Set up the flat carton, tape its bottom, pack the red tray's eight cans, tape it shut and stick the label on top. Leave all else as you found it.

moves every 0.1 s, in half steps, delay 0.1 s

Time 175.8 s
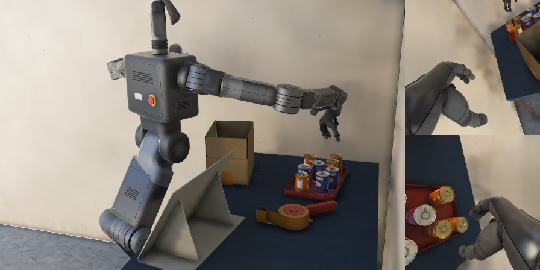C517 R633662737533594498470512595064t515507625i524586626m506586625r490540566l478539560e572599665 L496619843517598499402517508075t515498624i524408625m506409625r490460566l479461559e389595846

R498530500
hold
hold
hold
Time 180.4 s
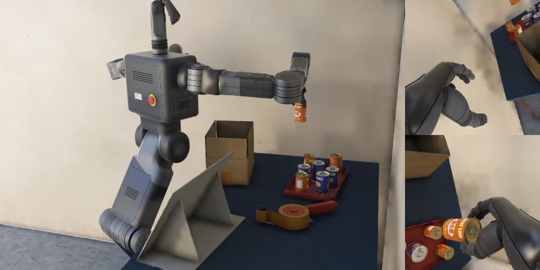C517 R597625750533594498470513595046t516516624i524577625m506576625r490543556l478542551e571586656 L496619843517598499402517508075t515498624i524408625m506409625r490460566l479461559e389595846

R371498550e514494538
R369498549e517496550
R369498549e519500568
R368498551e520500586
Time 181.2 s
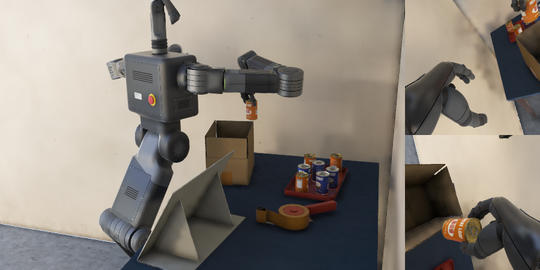C517 R547627771533594498470513595046t516516624i524577625m506576625r489543556l478542551e577586682 L496619843517599499402517508075t515498624i524408625m506409625r490460566l479461559e389595846

R475608508e494560518
R494626499e490570497
R508628501e487570491
R520622506e487560491
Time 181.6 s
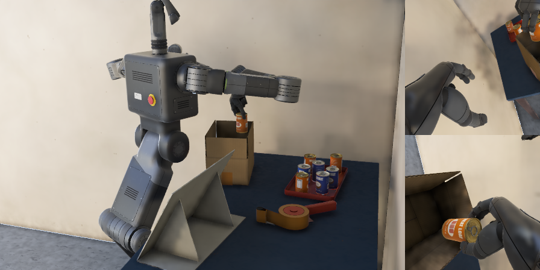C517 R539645774533594498471513595046t516516624i524577625m506576625r489543556l478542551e576596688 L496619843517598499402517508075t515498624i524408625m506409625r490460566l479461559e389595846

R523610508
R514600503
R504590500
R500584498
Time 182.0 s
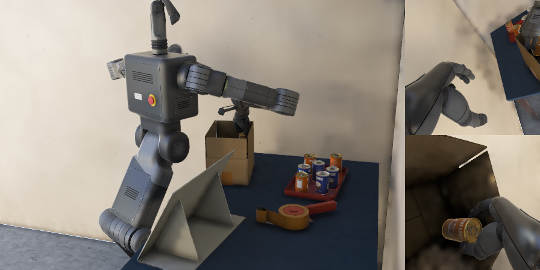C517 R542669776533595498471513595046t516516624i524577625m506576625r489543556l478542551e573608687 L496619843517598499402517508075t515498624i524408625m506409625r490460566l479461559e389595846

R500572498
R498558498
R498536498
R500514498
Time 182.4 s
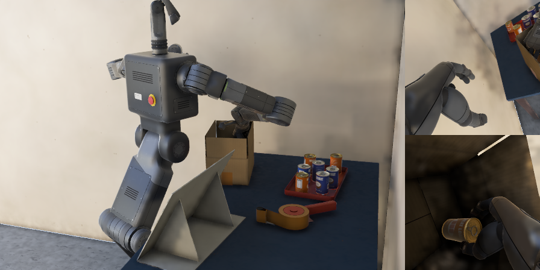C517 R542684776532595498471513595046t516516624i524577625m506576625r489543556l478542551e570616687 L496619843517598499402517508075t515498624i524408625m506409625r490460566l479461559e389595846

hold
R500496498
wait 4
R502498498
hold
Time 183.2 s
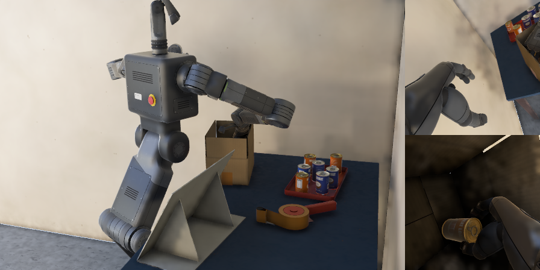C517 R542686775533595498471512595046t516516624i524577625m506576625r489543556l478542551e569617687 L496619843517598499402517508075t515498624i524408625m506409625r490460566l479461559e389595846

hold
hold
Rt500518497i499490499m500491497
Rt500506499i500497499m500497499
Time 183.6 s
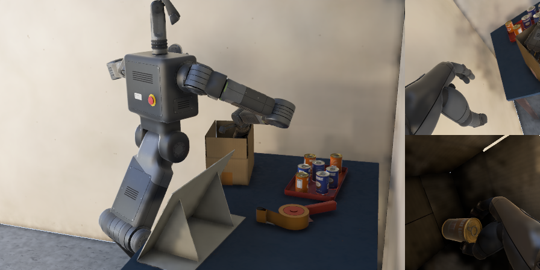C517 R542687775533595498471512595046t516516624i524577625m506576625r489543556l478542551e569617687 L496619843517598499402517508075t515498624i524408625m506409625r490460566l479461559e389595846

Rt500499500i500501500m500501500
Rt500499500i500501500m500501500
Rt500499500i500502500m500502500
Rt500498500i500502500m500502500
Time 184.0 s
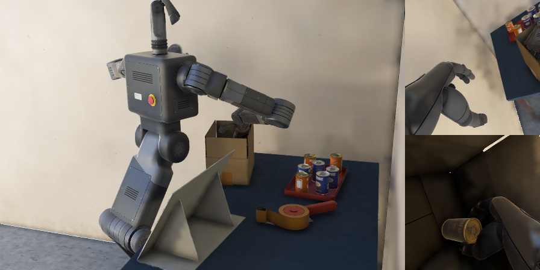C517 R542686775533595498471512595050t516514624i525579625m506578625r489543556l478542551e569617687 L496619843517598499402517508075t515498624i524408625m506409625r490460566l479461559e389595846

Rt500495500i500505500m500505500r500499501l500499501
Rt500493500i499506500m500507500r501497503
Rt499495500r500498506l501498505
Rt499498500r500499505l501499503
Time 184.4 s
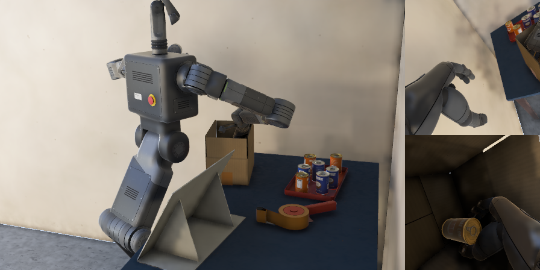C517 R542686776533595498471512595060t516509624i524584625m506583625r490541557l478541552e569617687 L496619843517598499402517508075t515498624i524408625m506409625r490460566l479461559e389595846

R500492498l501498504
R500448498r500500502l501499504
R498400498r500500502e522448500
R496368496r500500502l500501503e526430501
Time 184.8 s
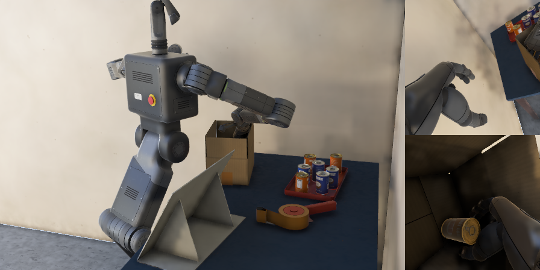C517 R542683775533595498471512595064t515507624i524586625m507586625r490540562l479539557e570616686 L496619843517598499402517508075t515498624i524408625m506409625r490460566l479461559e389595846

R494366495r500500502l500500501
R494366495r500500502l500500501
R497370494
R513386491500508502500
